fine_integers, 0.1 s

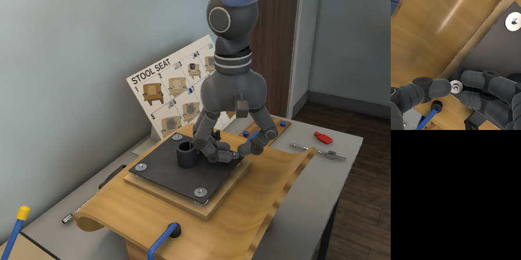R 405 -583 234, -1 0 -100, 96 -27 -1, 11, tips 0 -18 159, 15 16 160, -15 16 160. Base. Camera 601 -107 625, -21 -81 -54, -95 29 -7
40490,-58331,23395,-24963,-18951,77,1087,0,-1752,15854,1517,1578,15978,-1517,1592,15984,0,0,0

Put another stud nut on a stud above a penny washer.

40527,-58243,23835,-24958,-18957,77,1087,0,-1740,15856,1517,1529,15981,-1517,1624,15972,-5,-4,1
